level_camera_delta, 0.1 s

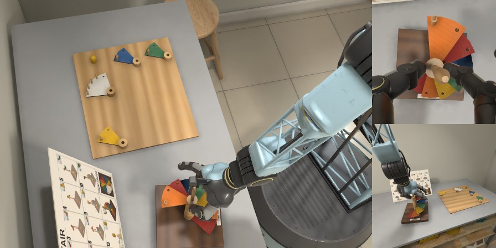R 99 1256 438, -46 89 0, -6 -3 100, 22, tips 0 -23 175, 30 95 176, 0 22 177, -30 95 176. Camera 1433, 5 88 47, 100 -6 0

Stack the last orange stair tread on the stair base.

R500504500500501500485t500512496i500500500m500480493r500500500
